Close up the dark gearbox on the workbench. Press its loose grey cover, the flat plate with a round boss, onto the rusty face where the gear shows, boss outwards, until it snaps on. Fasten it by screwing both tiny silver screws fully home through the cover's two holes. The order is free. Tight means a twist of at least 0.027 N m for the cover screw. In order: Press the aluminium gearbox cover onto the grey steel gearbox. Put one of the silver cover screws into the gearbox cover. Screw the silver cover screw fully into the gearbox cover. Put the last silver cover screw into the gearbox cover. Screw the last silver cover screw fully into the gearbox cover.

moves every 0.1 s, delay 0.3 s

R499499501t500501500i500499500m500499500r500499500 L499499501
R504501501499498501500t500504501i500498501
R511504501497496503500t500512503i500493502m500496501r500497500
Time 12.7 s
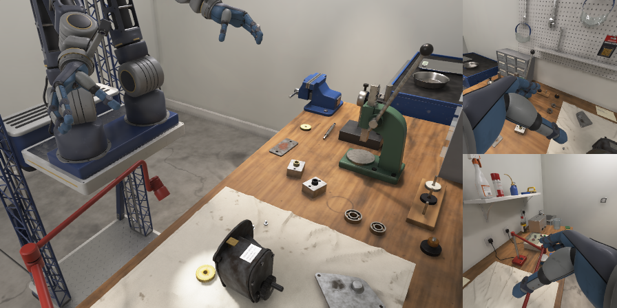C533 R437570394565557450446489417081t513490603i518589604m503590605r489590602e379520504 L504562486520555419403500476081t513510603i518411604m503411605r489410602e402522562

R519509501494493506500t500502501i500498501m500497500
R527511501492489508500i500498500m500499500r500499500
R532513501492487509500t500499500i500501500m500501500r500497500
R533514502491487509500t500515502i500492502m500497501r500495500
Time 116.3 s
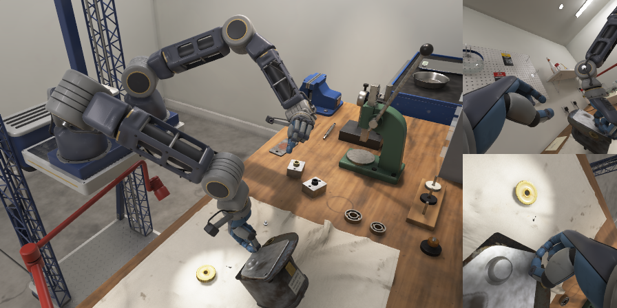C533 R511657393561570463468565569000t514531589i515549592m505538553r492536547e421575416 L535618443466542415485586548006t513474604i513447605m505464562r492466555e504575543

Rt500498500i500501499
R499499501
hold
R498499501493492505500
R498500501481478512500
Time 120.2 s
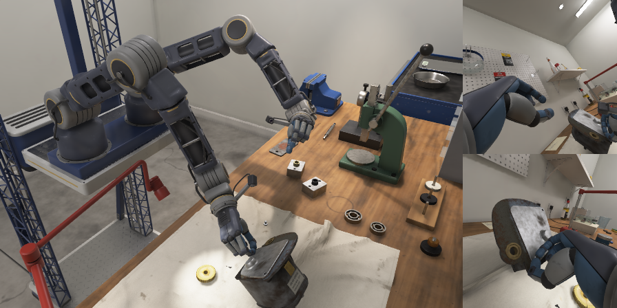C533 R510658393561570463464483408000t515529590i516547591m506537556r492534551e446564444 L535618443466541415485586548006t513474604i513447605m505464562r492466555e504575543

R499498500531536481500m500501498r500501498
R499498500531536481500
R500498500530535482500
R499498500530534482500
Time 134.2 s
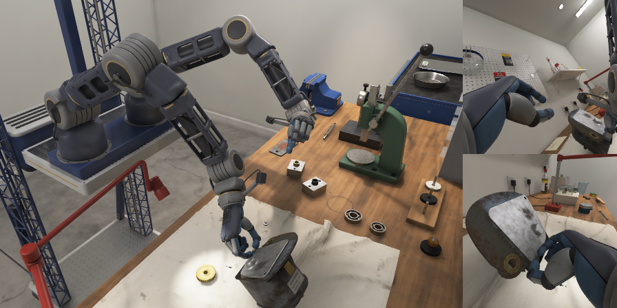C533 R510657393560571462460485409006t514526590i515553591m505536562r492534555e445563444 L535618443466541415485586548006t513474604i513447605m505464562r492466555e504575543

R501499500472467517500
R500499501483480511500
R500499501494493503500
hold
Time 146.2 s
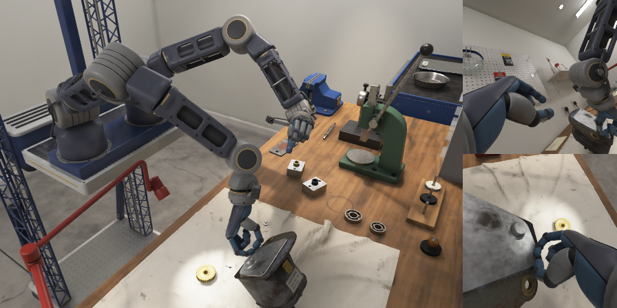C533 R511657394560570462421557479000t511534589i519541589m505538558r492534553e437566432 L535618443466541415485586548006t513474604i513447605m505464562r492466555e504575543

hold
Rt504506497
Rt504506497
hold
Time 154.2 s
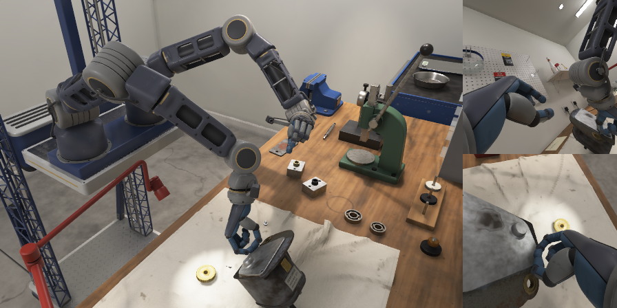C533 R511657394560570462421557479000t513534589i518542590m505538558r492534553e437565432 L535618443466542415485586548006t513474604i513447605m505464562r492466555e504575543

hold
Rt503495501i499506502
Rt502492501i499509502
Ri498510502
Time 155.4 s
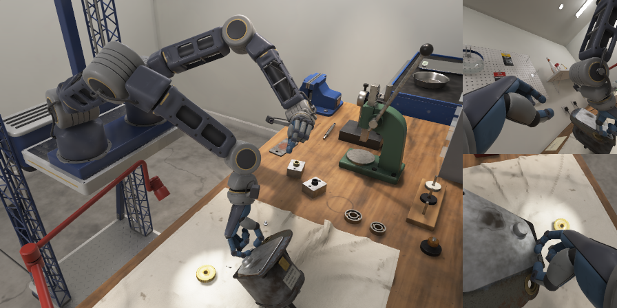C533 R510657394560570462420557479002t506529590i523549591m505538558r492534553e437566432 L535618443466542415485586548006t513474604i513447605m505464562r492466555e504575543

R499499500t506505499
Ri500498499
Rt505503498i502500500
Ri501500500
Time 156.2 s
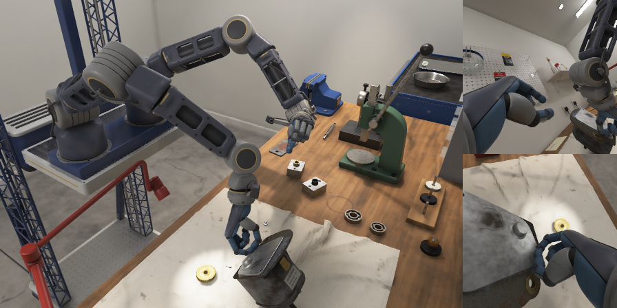C533 R511657394560570462420557479000t512535589i518542590m505538558r492534553e437566432 L535618443466542415485586548006t513474604i513447605m505464562r492466555e504575543

hold
Rt500493501i499507502
Rt501491501i500510502
Rt499492501
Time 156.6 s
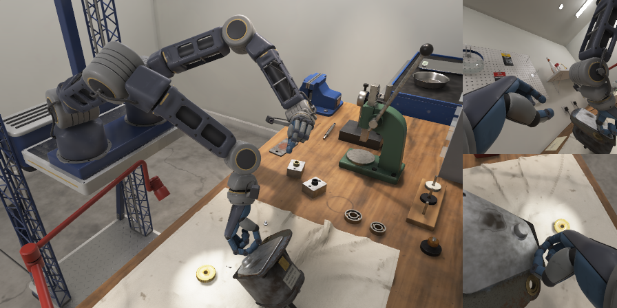C533 R510657394560570462420557479000t513535589i517542590m505538558r492534553e437566432 L535618443466542415485586548006t513474604i513447605m505464562r492466555e504575543

Rt496495501i503506502
Rt493499501i506500501
Rt492502501i507498501
Rt494503500i504497500
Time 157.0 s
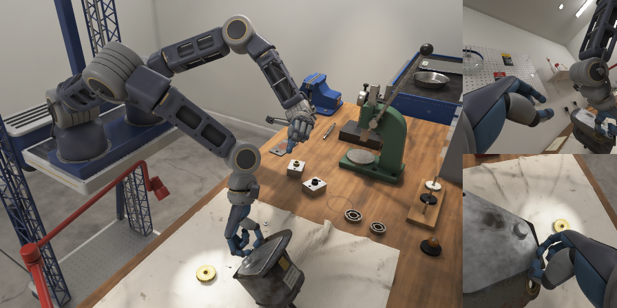C533 R510657394560570462420557479005t513527590i517551591m505538558r492534553e437566432 L535618443466542415485586548006t513474604i513447605m505464562r492466555e504575543

Rt500506499i500494498
Rt506509498i496491497
Rt508511497i494489496
Rt508507498i496493497
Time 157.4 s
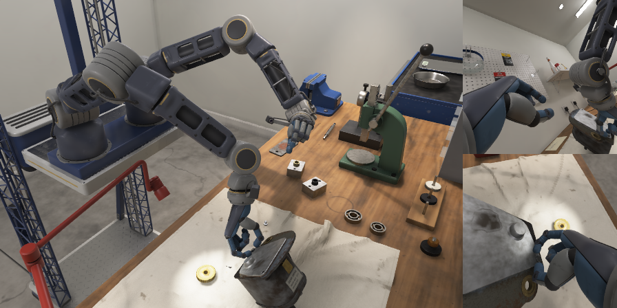C533 R510657394560570462420557479001t505529590i523548592m505538558r492534553e437566432 L535618443466542415485586548006t513474604i513447605m505464562r492466555e504575543

Rt506505498
Ri499499499
Ri499498498
Rt504504498
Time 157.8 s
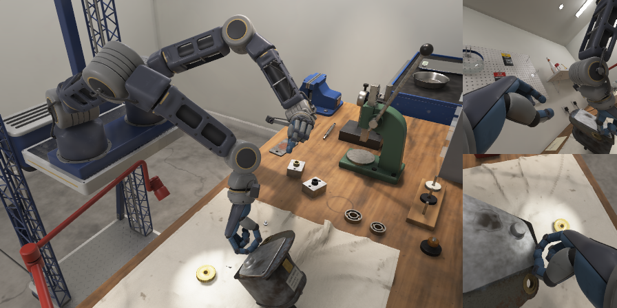C533 R511657394560570462421557479000t512535589i519540589m505538558r492534553e437565432 L535618443466541415485586548006t513474604i513447605m505464562r492466555e504575543

Ri499498498
Rt504504498i498498498
hold
hold
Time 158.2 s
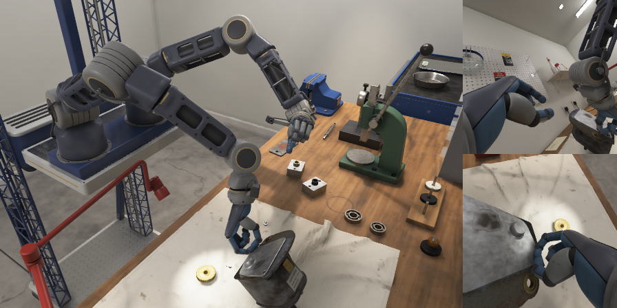C533 R511657394560570462421557479000t513535589i520540589m505538558r492534553e437565432 L535618443466541415485586548006t513474604i513447605m505464562r492466555e504575543

Rt502503498i500498499
Rt500497500i501504501
Rt499492501i502509502
Rt498492502i501510503
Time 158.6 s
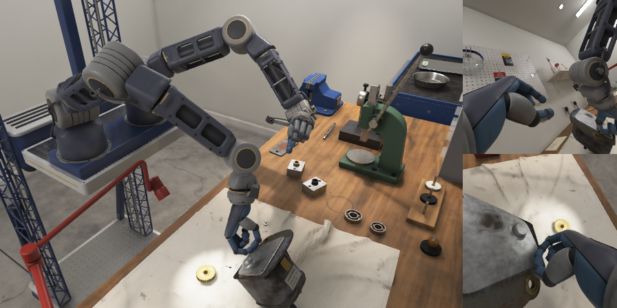C533 R510657394560570462420557479000t513535589i518542590m505538558r492534553e437565432 L535618443466542415485586548006t513474604i513447605m505464562r492466555e504575543

Rt500493501i500508502
Rt502497501i498504501
Rt503498500i497502500
Rt501500500i499500500
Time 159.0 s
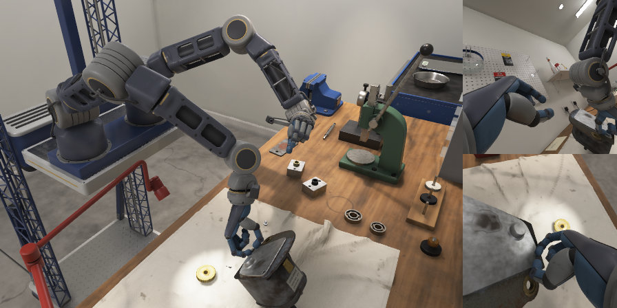C533 R510657394560570462420557479005t511527590i519551592m505538558r492534553e437566432 L535618443466542415485586548006t513474604i513447605m505464562r492466555e504575543

Ri499500500m500500501
Rt501499500i498501500m500499504r500500503
hold
hold
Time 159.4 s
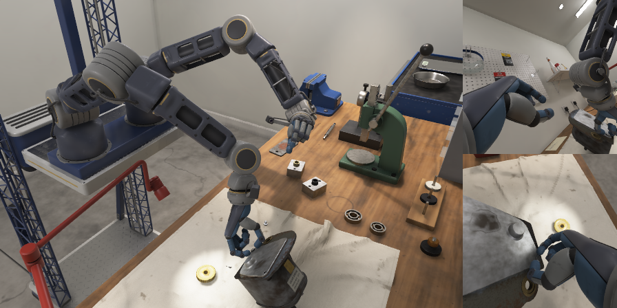C533 R510657394560570462420557479006t513526590i517552592m505538558r492534553e437566432 L535618443466542415485586548006t513474604i513447605m505464562r492466555e504575543

R499500501496494502500t500500501
R498501502492488504500m500500501
R498501503490487505500
R498501501490489506500t500501500
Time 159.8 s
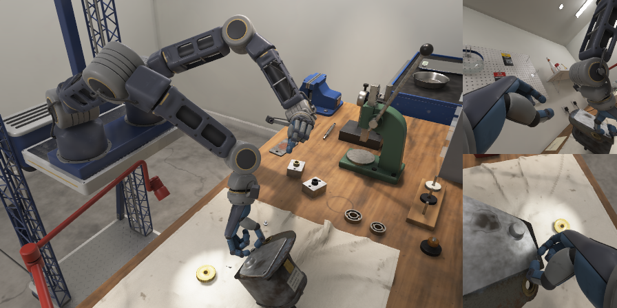C533 R510657394561570463421555475007t515525590i515553591m505537562r492534555e437565433 L535618443466542415485586548006t513474604i513447605m505464562r492466555e504575543

R499500501494493504500
hold
R499499500
Rt500504500i500495501
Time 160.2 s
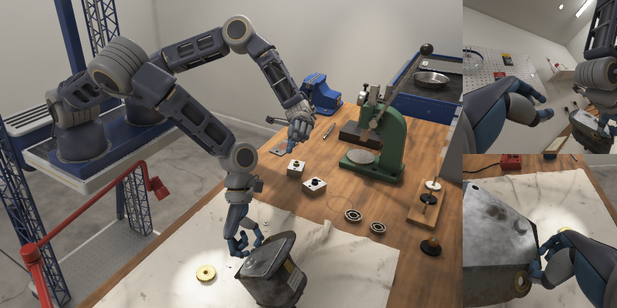C533 R510658394561570464422545456007t514526591i515553591m505537562r492534555e439564436 L535618443466541415485586548006t513474604i513447605m505464562r492466555e504575543

Ri500495500
Ri501495500
Rt500498500i501495500
Rt500498500i500499500
Rt500502498i500497498m500500499r500500499
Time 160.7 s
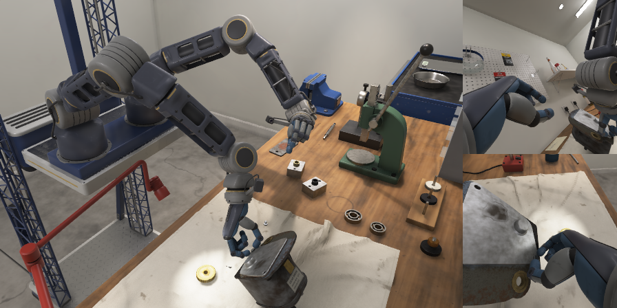C533 R510658394561570464423545455002t514529591i515549592m505537562r492534555e439564436 L535618443466542415485586548006t513474604i513447605m505464562r492466555e504575543

Ri500497498m500500497r500500498
Rt501505498i501496498
Rm500500497r500500498
Ri501495498m500500497r500500498
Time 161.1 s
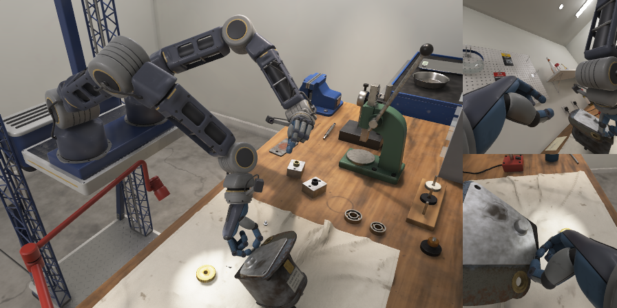C533 R510658394561570464423545456001t514529590i515547591m505537561r492534555e439564436 L535618443466542415485586548006t513474604i513447605m505464562r492466555e504575543

Rt501505498r500500498
Rt501508496i501493496m500500501r500500501
Rt500500499i500501499m500500503r500500503
Rt500497500i501505500m500500504
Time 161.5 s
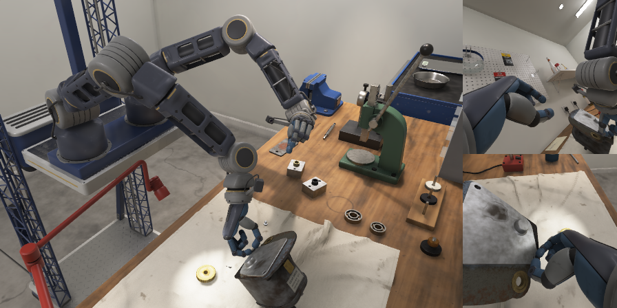C533 R510658394561570464423545456001t515529590i516547592m505537557r492534552e439564436 L535618443466542415485586548006t513474604i513447605m505464562r492466555e504575543

Rt498497500i503504500r500500503
Rt495497500i505502500m500501503
Rt492500500i507499500r500500502
Rt492502500i506497500r500500502
Rt497504500i503496500m500500502
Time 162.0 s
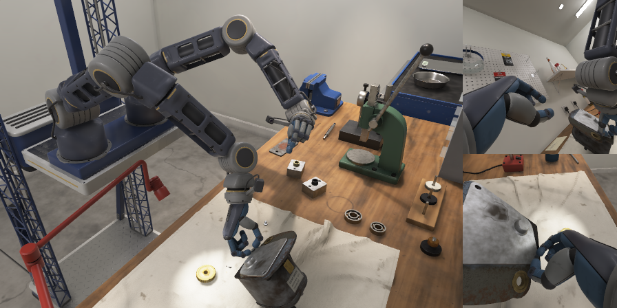C533 R510658394561570464423545455005t514527590i517551592m505537561r492534556e439564436 L535618443466542415485586548006t513474604i513447605m505464562r492466555e504575543

Rt503507499i498493498
Rt507510497i495490496r500500501
Rt508508498i494491496
Ri495492496
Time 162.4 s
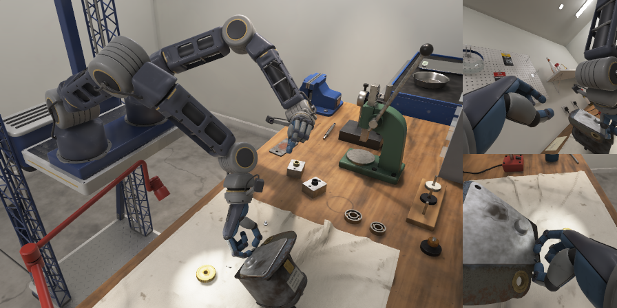C533 R510658394561570464423545456001t506529590i524548591m506538564r492534558e439564436 L535618443466542415485586548006t513474604i513447605m505464562r492466555e504575543

Rt507507497
Rt508508495i500492495
Rm500500501
Rt507510494i500493495r500500501
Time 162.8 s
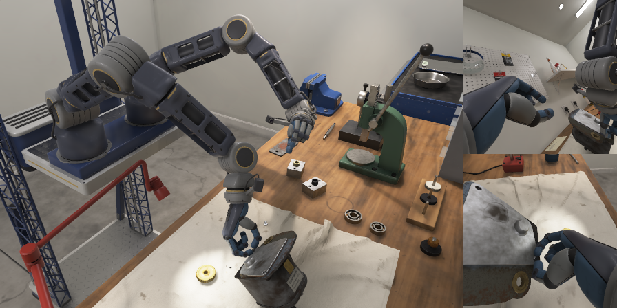C533 R510658394561570464422545455000t509530591i517547593m506537564r492534558e439564436 L535618443466542415485586548006t513474604i513447605m505464562r492466555e504575543

Ri499492495
Ri498492495
hold
Rt504510494
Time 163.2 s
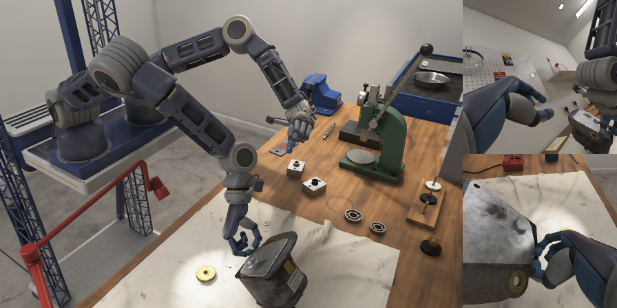C533 R510658395561570464423545455001t512529591i518547592m505537565r492534559e439564436 L535618443466541415485586548006t513474604i513447605m505464562r492466555e504575543

Rt504506496i501496497
Rt504500498i500502500
Rt504497499i499506501
Ri499506501
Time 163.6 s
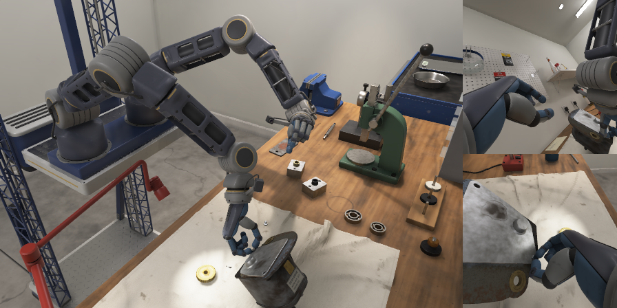C533 R510658395561570464423545455000t512529591i516546591m506537565r492534559e439564436 L535618443466541415485586548006t513474604i513447605m505464562r492466555e504575543

Rt501497500
Rt499498500i501502500
hold
Rt500501500i499500500
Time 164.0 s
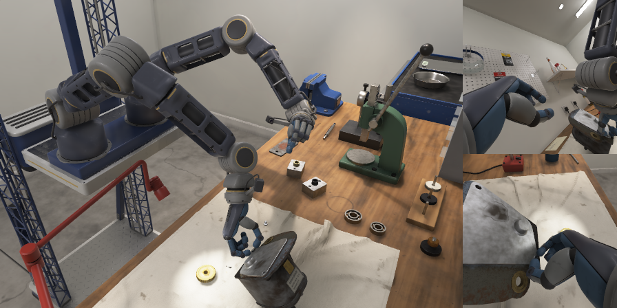C533 R510658394561570464423545456007t516526590i515552592m506537565r492534559e439564436 L535618443466542415485586548006t513474604i513447605m505464562r492466555e504575543

Rt500500501i499501500m500499498r500500498
Rt499500501m500499497r500500496
Rm500500498
Rt499500500m500500498
R500499501500501500500
R501499501507510496500i500499500
R501499501518522489500
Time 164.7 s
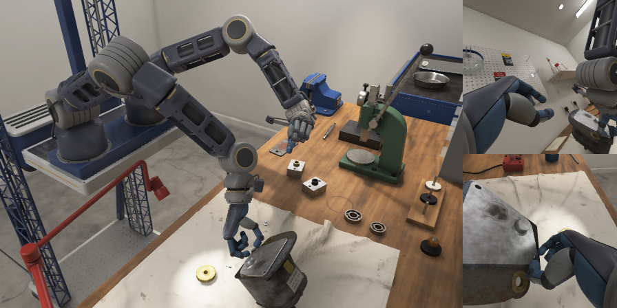C533 R510658394561570464423545456007t514525591i515553592m506537563r492534556e439564436 L535618443466542415485586548006t513474604i513447605m505464562r492466555e504575543

R500499501518521488500
R499499501509510494500
hold
R499499500i500499500
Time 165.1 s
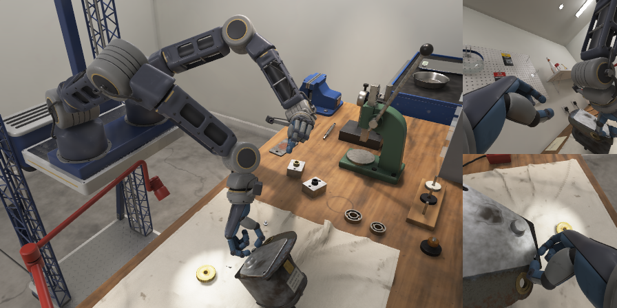C533 R511658394561570463421558481007t514525590i515552592m506537562r492534555e437566432 L535618443466542415485586548006t513474604i513447605m505464562r492466555e504575543

R499499500500500500500t500504500i500495500
hold
Rt500504500i500495500
Rt500503500i500495500
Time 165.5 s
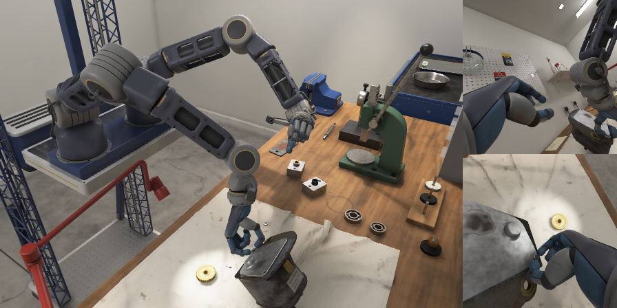C533 R511658395561570463422561487006t514526590i515551592m506537562r492534555e436566431 L535618443466542415485586548006t513474604i513447605m505464562r492466555e504575543

Rt500499499i500499499
Rt501502498i501497498m500500499r500500499
Ri501497497m500500498r500500498
Rt501504499i501495498m500500497
Rt500503499r500500498
Rm500500497r500500498
R500499500t501510496i501491496m500500499r500500499
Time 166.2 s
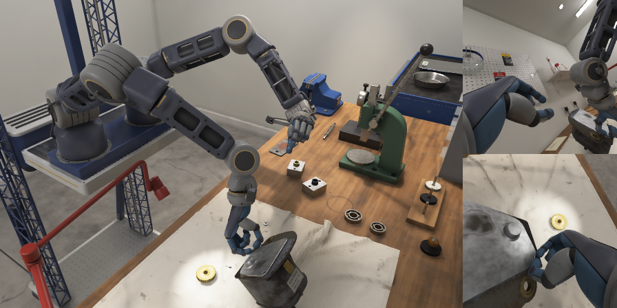C533 R511658395561570463422561487001t515529590i516548591m506537561r492534554e436566431 L535618443466542415485586548006t513474604i513447605m505464562r492466555e504575543

Rt501503498i501497498m500500502r500500502
Rt500497500i500505500m500500504r500500503
Rt499496500i501505500r500500504
Rt496497500i504504500m500501503
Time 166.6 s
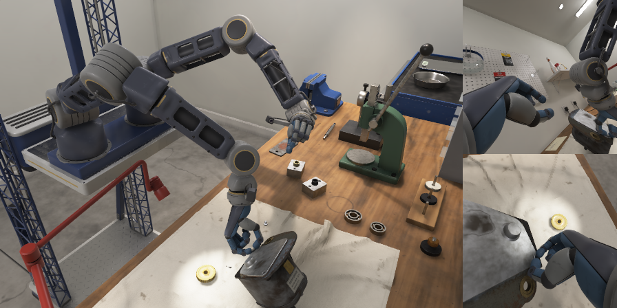C533 R511658395561570463422561487000t514529590i515547592m506537558r492534552e436566431 L535618443466542415485586548006t513474604i513447605m505464562r492466555e504575543

Rt493499500i507500500r500500502
Rt492502500i508497500m500501502r500500502
Rt495503500i505496500
Rt500506499i500494499m500500502
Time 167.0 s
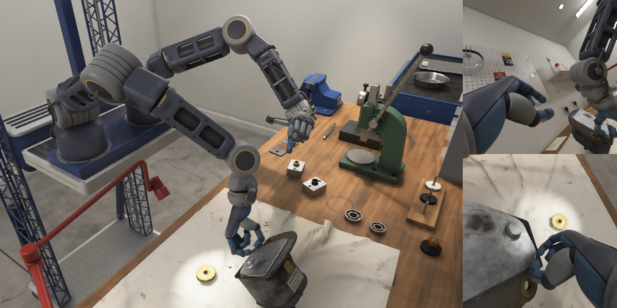C533 R511658395561570463422561487006t513526590i518552592m506537562r492534556e436566431 L535618443466542415485586548006t513474604i513447605m505464562r492466555e504575543

Rt505509498i495491497r500500501
Rt507511497i494489496
Rt507507498i495492496
Rt508507497
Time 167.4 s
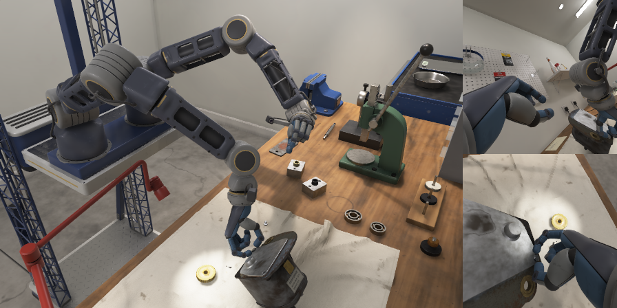C533 R511658395561570463422561487000t507530589i523547591m506538564r492534558e436566431 L535618443466542415485586548006t513474604i513447605m505464562r492466555e504575543

hold
Rt510508495i499492495r500500501
Ri500494496m500500501
Rt507509494i500493496
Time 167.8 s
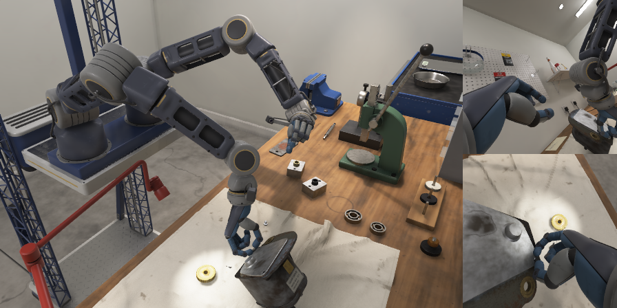C533 R511658395561570463422561487000t508530591i518546592m506538565r492534559e436566431 L535618443466542415485586548006t513474604i513447605m505464562r492466555e504575543

Rt507510494
hold
hold
Rt505498499i499503500
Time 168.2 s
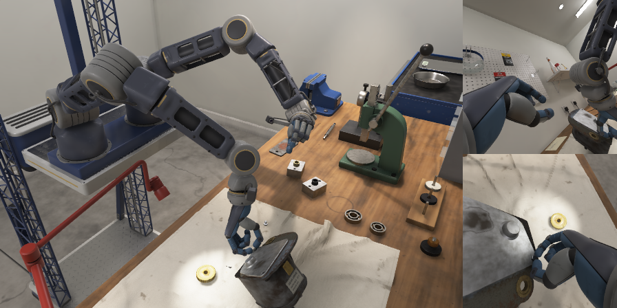C533 R511658395561570463422561487000t511530591i517546591m506538566r492534559e436566431 L535618443466541415485586548006t513474604i513447605m505464562r492466555e504575543

Rt505496499i498506500
Rt504495499
Rt500497500i502504501
Rt494499500i506501500
Rt491501500i508498500
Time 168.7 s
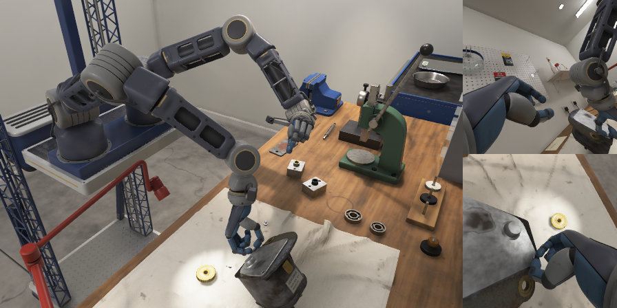C533 R511658395561570463422561487004t516527590i515550591m506538566r492534559e436566431 L535618443466542415485586548006t513474604i513447605m505464562r492466555e504575543

Rt491502500i507497500
Rt497505500i503495500
Rt503508499i497492498
Rt507511497i494489496
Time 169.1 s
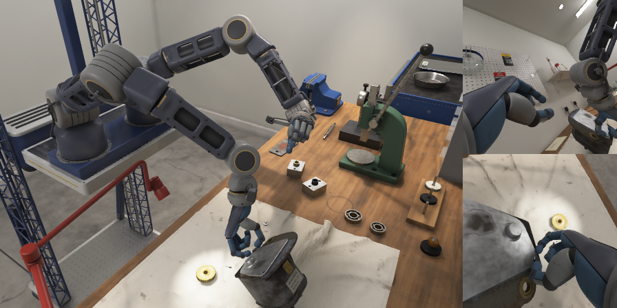C533 R511658395561570463422561487004t508527590i523550592m506538566r492534559e436566431 L535618443466542415485586548006t513474604i513447605m505464562r492466555e504575543

Rt508508498i495491496
hold
Rt508507496
Ri495493495
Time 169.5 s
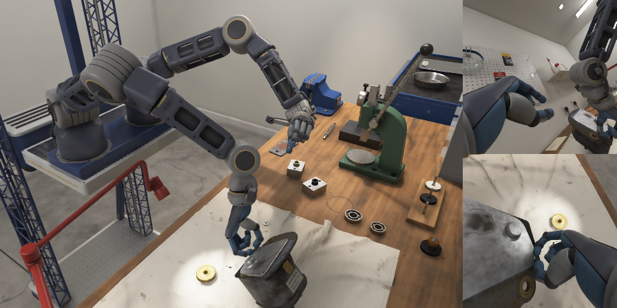C533 R511658395561570463422561487000t508531590i521545592m506538566r492534559e436566431 L535618443466542415485586548006t513474604i513447605m505464562r492466555e504575543

Rt507508496
hold
Rt507509495i501495497
Rt507509495
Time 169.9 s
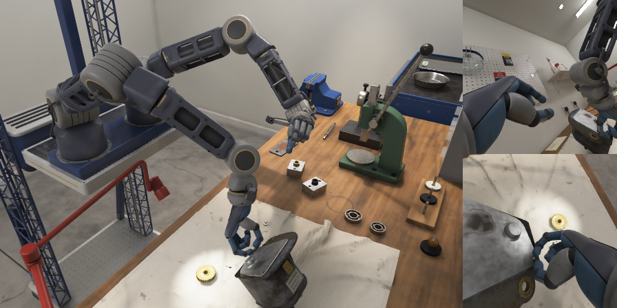C533 R511658395561570463422561487000t509530591i517546592m506538566r492534559e436566431 L535618443466542415485586548006t513474604i513447605m505464562r492466555e504575543

hold
Rt504509495i500493496
Rt501504497i500497498
Rt500498499i502503500
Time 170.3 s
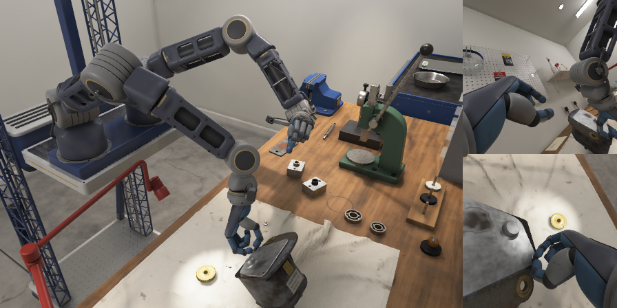C533 R511658395561570463422561487000t512530591i518546591m506538566r492534559e436566431 L535618443466541415485586548006t513474604i513447605m505464562r492466555e504575543

Rt499496499i503505500
Rt500496500i501505501
Rt502497500i499504500
Rt503498500i497502500
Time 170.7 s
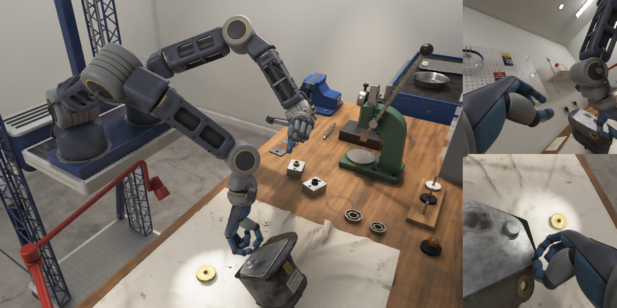C533 R511658395561570463422561487002t511529590i519548591m506538566r492534559e436566431 L535618443466542415485586548006t513474604i513447605m505464562r492466555e504575543

Rt504499500i497501500
Rt499500500i500500501
Rt501500501i498501500m500499497r500500497
Rr500500496
